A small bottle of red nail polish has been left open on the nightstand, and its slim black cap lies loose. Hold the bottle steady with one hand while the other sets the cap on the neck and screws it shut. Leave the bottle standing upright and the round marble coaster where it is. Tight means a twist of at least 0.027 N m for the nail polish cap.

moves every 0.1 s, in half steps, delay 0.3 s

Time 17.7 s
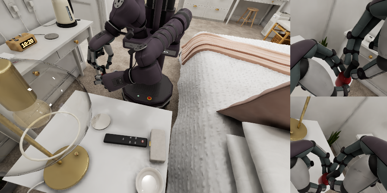C548 R461592373496600499410496456015t515526639i524555640m506556640r491536558l477535552e483507477 L460604372451555568580498559023t515480640i524442641m507443640r491464558l477464551e548558429

R500498504500484500500r500498505l500498504
R500496504500464500500l500499503
R498496506500438500500
R498494506500414498500
R500494506502396498500
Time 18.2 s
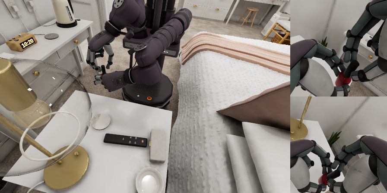C548 R461592373496600499411496454022t516523639i523560640m507560640r491533569l478532561e483507477 L460604372451555568580498559023t515480640i524442641m507443640r491464558l477464551e548558429

R500494506502388498500
R500496504502394498500
R500496502502402498500
R500496500500410498500
R498494500500410498500
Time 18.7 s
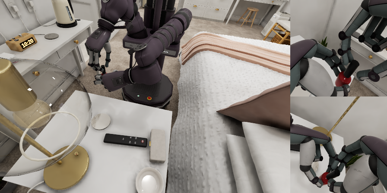C548 R461591374498600499454498411022t515523639i523560640m507560640r491532570l478532563e470501486 L460604372451555568580498559023t515480640i524442641m507443640r491464558l477464551e548558429

R498494502500410498500
R498496502500408498500
R500496502500400498500
R500496502500392498500
R498494502500382498500
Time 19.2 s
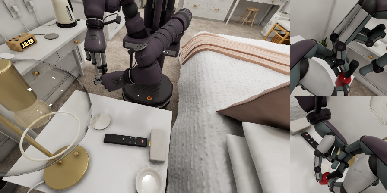C548 R461591374499600499514499401022t515523639i523560640m507560640r491532570l478532563e448506487 L460604372451555568580498559023t515480640i524442641m507443640r491464558l477464551e548558429

R498496502502378498500
R498498502502394498500
R498500502502420498500
R500500504502452498500
hold
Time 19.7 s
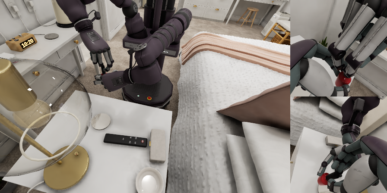C548 R460591374499600498584500446022t515523639i523560640m507560640r491532570l478532563e431526477 L460604372451555568580498559023t515480640i524442641m507443640r491464558l477464551e548558429

R502500504502492500500 Lt505471492m498514494
Re500514492
hold
R502498502 Lt503470491m500511494
hold
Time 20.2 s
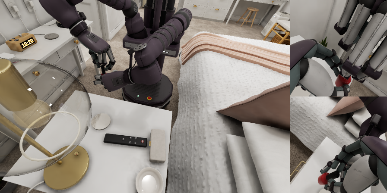C548 R460591374500600499598499480022t515523639i523560640m507560640r491532570l478532563e433536468 L460604372451555568580498559023t515480640i524442641m506443640r491464558l477464551e548558429

hold
hold
R498498500t500502500i500498500m500498500 Lt501470492m500511495
R494498496t500504500i500495500m500495500
hold
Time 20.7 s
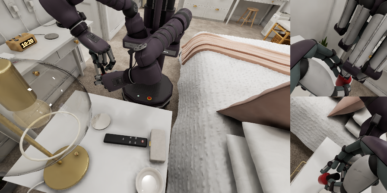C548 R460591374500600499598500481022t515523639i523560640m507560640r491532570l478532563e433537468 L460604372451555568580498559023t517480640i524442641m505444640r491464558l477464551e548558429

Rt499504500i500495500m500495500
R500498502t499503500i500495500m500495500
Rt500503500i500496500
Rt500503499i499498499m500498499
R500500502500502500500t501515496i498494497m499495497r500501498l500500497
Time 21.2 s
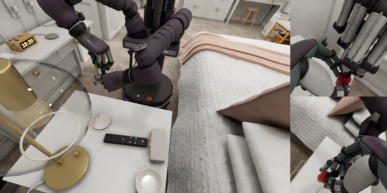C548 R459591373500600499598500480011t515528639i524554641m507554640r491532570l478532563e433538467 L460604372451555568580498559023t516480640i524442641m506443640r491464558l477464551e548558429

R502500502500514500500t503524492i497489494m499490494r500500496 Lt501471491m500512494
R502498502502532502500t503526491i497486494m499488494r500500496l500500497
R502496502504564504500t503525491i497485494m500487494r500501496l500501497
R502496502508594506500t502522492i498486494m500489494r500501496l500501497
R502498502510616505500t503524491i497484493m499487493l500501497
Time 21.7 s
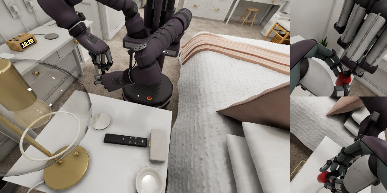C548 R459591373500600499597499477006t515531639i523553640m506552640r491532567l478532560e433538467 L460604372451555568580498559023t516480640i524442641m506443640r491464558l477464551e548558429

R502498502510624505500t502524491i497485493r500501497l500501497
R502498502508622506500t502522492i496487494m499488494r500501497l500501497
R502498502508620508500t501520493i497489495m500490495r500501497l500501497
R502496502508616508500m501490495r500501497
R502496500508616508500t500519493r500502498l499501498
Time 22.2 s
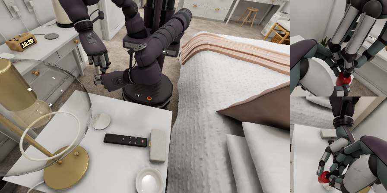C548 R459591373499600507558507418004t516532639i524551640m505551640r491534561l478534555e435521479 L460604372451555568581498559023t516480640i524442641m506443640r491464558l477464551e548558429

R502496500508618508500l499501499e591472487
R502496500508622508500t499519494m500491496
R502498500508624508500
R502498500510626507500t499518494i497490496
R502496500510620507500
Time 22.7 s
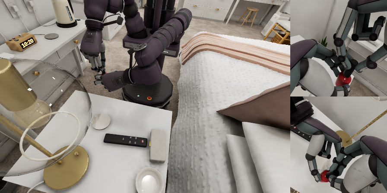C548 R459591373504599514476514404005t517532639i525551640m506552640r491536558l477535552e454508482 L460604372451555568581498559023t516480640i524442641m506443640r491464558l477464551e548558429

R502496500510608507500t500517494i497491496m500492496 Lt500471492
R504496502508590506500
R504498502506572506500t502516495
R504498502506554504500t504516495m500490495 L500498504
R504498502504538502500t506517495m499489495
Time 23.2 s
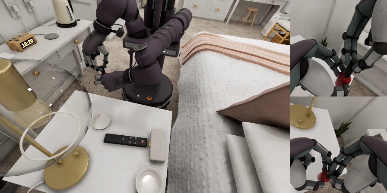C548 R459591373512598513411517457006t513532639i524551640m506553640r491536558l477535552e470512472 L460604372451555568580498559023t516480640i524441641m506443640r491464558l477464551e548558429

R502498502502522500500t506512497i498496498m499491496
Rt507512496
R500498502500496500500t507513496
Rt508514496i499495498
hold
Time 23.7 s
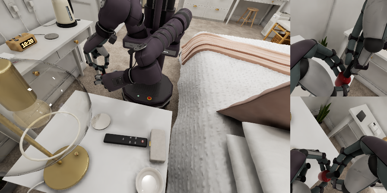C548 R460591373514598512402516489007t511530639i524550640m506554640r491536558l477535552e476519464 L460604372451555568581498559023t514479639i524441641m506442641r491464558l477464551e548557429

hold
hold
Rt505509498i499497499m500494498
Rt501502500i500499500m500499500
R500496502t500498500i500502500m500502500 Lt503472492i497517493m499514493
Rt500497500i500504500m500504500
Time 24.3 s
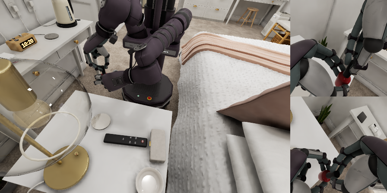C548 R460591373514598512402515486007t512530639i524550640m506554640r491536558l477535552e476519465 L460604372451555568581498559023t513479639i524441641m506442641r491464558l477464551e548558429

Rt500494500i501508500m500507500r500499501l500499501
Rt501483500i500519501m500517500r500498506l501498505
Rt502486500m500514500r500498506l501497507
Ri499511500r500498507l501498507
Rr500498506l500499505
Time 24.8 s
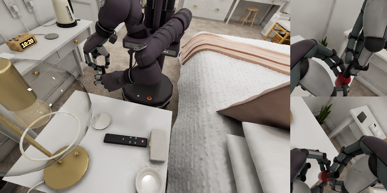C548 R460591372514598512402515487016t512526640i524555640m506558641r491536558l477535552e476519465 L460604372451555568581498559023t514479639i525442641m505442641r491464558l477464551e548558429

Rr500498505
Rt501500500r500499503l500500502 Lt504472492
Rr500500502
hold
hold
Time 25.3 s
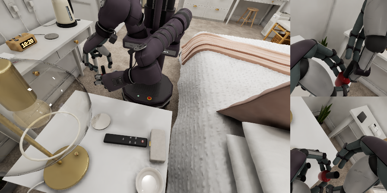C548 R460591372514598512402515487045t514512640i524571640m506572641r491533568l478532561e476519464 L460604372451555568580498559023t514479639i525442641m505442641r491464558l477464551e548557429

R500496504
R500488504
R496476504
R486458507498494500500
R474444509496488500500 L502498500
R459442516496476502500 L500498492500494500500
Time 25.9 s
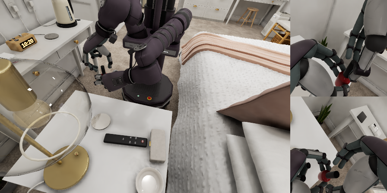C548 R460591373514598512402515487045t515512640i524571640m506572641r491532570l478532562e476519465 L460604372451555568580498559023t514480639i525442641m505442641r491464558l477464551e548557429

R447450521494468502500 L497500476500486500500
R439464523492460502500 L493506452498476500500
R435472526492456502500 L490520432498466500500
R431482528490454503500 L487542419498460502500
R429488528490452505500 L487564415498456502500
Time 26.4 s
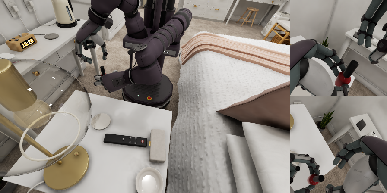C548 R454581374512599512404514475045t515512640i524571640m506572641r491532570l478532562e472513470 L460604370449555566579498562023t514480639i525442641m505442641r491464558l477464551e548558429

R430494530490452505500 L490586422498454502500t504472492i496517492
R432496530490452503500 L491602438498452502500
R432498530492454502500 L496614456498452502500
R433500528490454503500 L498620470498452500500
R439504525490454503500 L501622484498452500500
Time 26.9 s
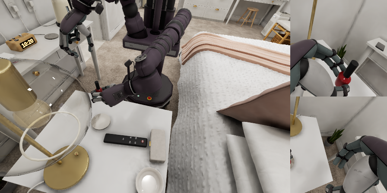C548 R439577380506599508418510444045t515512640i524571640m506572641r491532570l478532562e462504484 L456614353433555550559500581023t514480639i525442641m505442640r491464558l477464551e543569429

R447504523490454503500 L502614492498454500500
R457502520492460502500 L502598500498458500500
R467502516494466502500 L502578504498464500500
R477500511494476502500 L504554506498472500500
R486500507496484500500 L502534506500480500500
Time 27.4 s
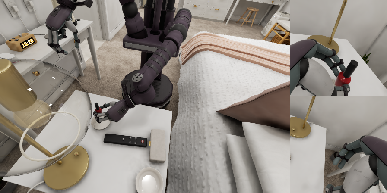C548 R425578385502600503442504419045t515512640i524571640m506572641r491532570l478532562e452500496 L455639344419554524529501596023t515480640i525442641m505443640r491464558l477464551e549571427

R494498504
R498498504500496500500
hold
R502498502
hold
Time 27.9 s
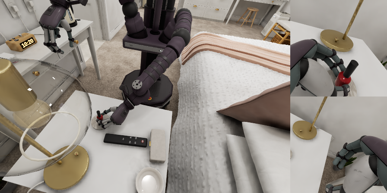C548 R420579387500600500457500410045t515512640i524571640m506572641r491532570l478532562e448500500 L455650344416554507510502600023t515480640i525442641m505443640r491464558l477464551e554575425

L502498502
hold
hold
R504498502
hold
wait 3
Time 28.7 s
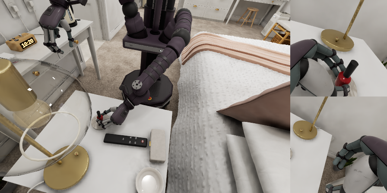C548 R419579387500600500458500409045t515512640i524571640m506572641r491532570l478532562e448500500 L455651344416554507509501600023t515480640i525442641m505443640r491464558l477464551e554576425

L502500502498500500500
L502504502
L502506504498500502500i496518493
L500506504
L500506504
L500508502
L502506502
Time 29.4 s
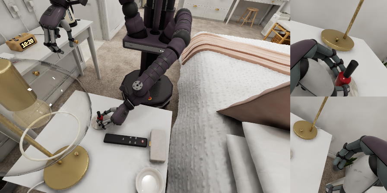C548 R419579387500600500458500409045t515512640i524571640m506572641r491532570l478532562e448500500 L455652344416554506509502600023t515480640i525442641m505443640r491464558l477464551e554577425

L502506502
L502508502
L502498502
hold
hold
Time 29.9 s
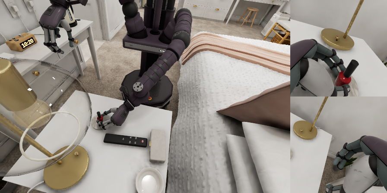C548 R419579387500600500458500409045t515512640i524571640m506572641r491532570l478532562e448500500 L454653344416554506509503600023t515480640i524442641m505443640r491464558l477464551e555579425

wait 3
Lt502475493i496516493m500511495
Lt501490498i498507497m500505498
Lt500501500i500499500m500499500
Lt500502500i501497500m500497500
Lt500504500i501495500m500495500
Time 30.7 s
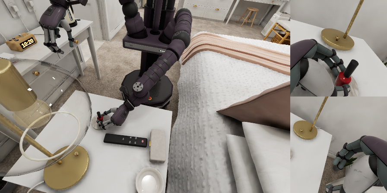C548 R419579387500600500458500409045t515512640i524571640m506572641r491532570l478532562e448500500 L454653344416554506509503600023t515480640i524442641m505443640r491464558l477464551e555578425

Lt500512499i501484499m500484500r500502504l501502504
Lt500511500i499487500m500486501r500502506l501504506
Lt500504500i499492500m501491500r500502506l501503508
Lr500501507l500501506
Lt500497500r500502506l500500504
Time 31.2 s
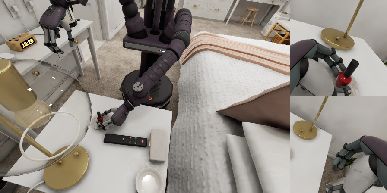C548 R419579387500600500458500409045t515512640i524571640m506572641r491532570l478532562e448500500 L455653344416554506509502600037t515487640i525434641m505435640r491464559l477465552e555578425

Ll500500503
L502496502r500501502
hold
L508492502
L516488501
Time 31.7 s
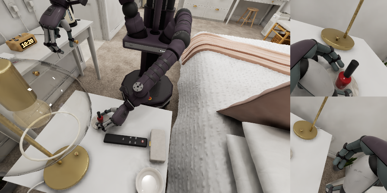C548 R419579387500600500458500409045t515512640i524571640m506572641r491532570l478532562e448500500 L455653344416554506509502600049t515490640i524426641m506426640r491467569l478468561e555578425

L532474500
L550462499
L564444496
L574430496
L572424498
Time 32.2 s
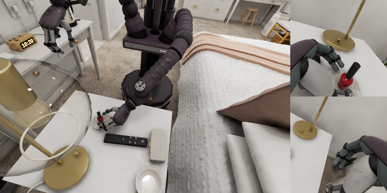C548 R419579387500600500458500409045t515512640i524571640m506572641r491532570l478532562e448500500 L458651344416554506509502600049t515490640i524426641m506426640r491468570l478468563e557577425

L568424498
L554438499
L538454500
L522474501
hold
